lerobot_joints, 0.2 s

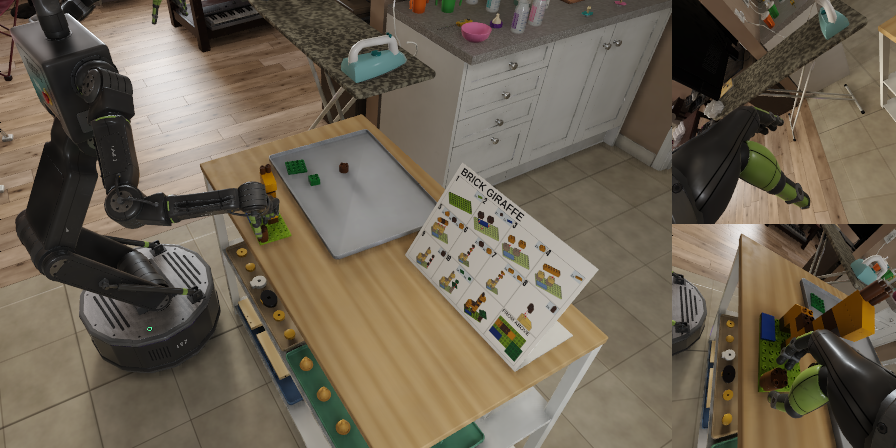R joints -36 50 52 86 94 -88 -80, 232 -564 56, 0 -1 -100, 67 74 -1, 39, tips 15 20 124, 24 74 126, 7 74 125, -10 42 59, -22 40 54. L joints 74 59 -42 122 69 -102 50, 444 258 335, 0 0 -100, -100 0 0, 96, tips 15 12 123, 21 -106 124, 4 -106 125, -13 -107 122, -28 -104 102. Torso joints 442. Base. Camera -293 -1510 1070, 47 56 -69, 76 -65 0
{"right_j1.pos": -36.3, "right_j2.pos": 50.2, "right_j3.pos": 51.6, "right_j4.pos": 86.4, "right_j5.pos": 94.5, "right_j6.pos": -88.2, "right_j7.pos": -80.1, "right_grip.pos": 40, "right_thumb_x.pos": 14.9, "right_thumb_y.pos": 19.7, "right_thumb_z.pos": 124.3, "right_index_x.pos": 24.0, "right_index_y.pos": 73.5, "right_index_z.pos": 125.5, "right_middle_x.pos": 6.5, "right_middle_y.pos": 73.6, "right_middle_z.pos": 125.2, "right_ring_x.pos": -10.0, "right_ring_y.pos": 41.7, "right_ring_z.pos": 59.0, "right_little_x.pos": -22.1, "right_little_y.pos": 40.3, "right_little_z.pos": 53.7, "left_j1.pos": 74.3, "left_j2.pos": 58.6, "left_j3.pos": -42.0, "left_j4.pos": 122.1, "left_j5.pos": 68.8, "left_j6.pos": -102.5, "left_j7.pos": 50.2, "left_grip.pos": 100, "left_thumb_x.pos": 15.0, "left_thumb_y.pos": 12.0, "left_thumb_z.pos": 123.1, "left_index_x.pos": 21.1, "left_index_y.pos": -105.6, "left_index_z.pos": 124.2, "left_middle_x.pos": 4.0, "left_middle_y.pos": -106.2, "left_middle_z.pos": 125.3, "left_ring_x.pos": -12.6, "left_ring_y.pos": -106.9, "left_ring_z.pos": 121.5, "left_little_x.pos": -28.2, "left_little_y.pos": -104.4, "left_little_z.pos": 102.2, "t1.pos": 441.6, "forward.pos": 0.0, "left.pos": 0.0, "turn_left.pos": 0.0}

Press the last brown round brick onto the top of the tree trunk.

{"right_j1.pos": -37.5, "right_j2.pos": 50.8, "right_j3.pos": 55.3, "right_j4.pos": 86.3, "right_j5.pos": 94.8, "right_j6.pos": -89.6, "right_j7.pos": -77.6, "right_grip.pos": 42, "right_thumb_x.pos": 15.0, "right_thumb_y.pos": 19.2, "right_thumb_z.pos": 124.4, "right_index_x.pos": 24.0, "right_index_y.pos": 74.2, "right_index_z.pos": 125.5, "right_middle_x.pos": 6.5, "right_middle_y.pos": 74.4, "right_middle_z.pos": 125.2, "right_ring_x.pos": -10.0, "right_ring_y.pos": 41.1, "right_ring_z.pos": 63.2, "right_little_x.pos": -20.9, "right_little_y.pos": 39.1, "right_little_z.pos": 57.5, "left_j1.pos": 74.3, "left_j2.pos": 58.5, "left_j3.pos": -42.1, "left_j4.pos": 122.1, "left_j5.pos": 68.8, "left_j6.pos": -102.5, "left_j7.pos": 50.2, "left_grip.pos": 100, "left_thumb_x.pos": 15.0, "left_thumb_y.pos": 12.0, "left_thumb_z.pos": 123.1, "left_index_x.pos": 21.1, "left_index_y.pos": -105.6, "left_index_z.pos": 124.2, "left_middle_x.pos": 4.0, "left_middle_y.pos": -106.2, "left_middle_z.pos": 125.3, "left_ring_x.pos": -12.6, "left_ring_y.pos": -106.9, "left_ring_z.pos": 121.5, "left_little_x.pos": -28.2, "left_little_y.pos": -104.4, "left_little_z.pos": 102.2, "t1.pos": 441.7, "forward.pos": 0.0, "left.pos": 0.0, "turn_left.pos": 0.0}
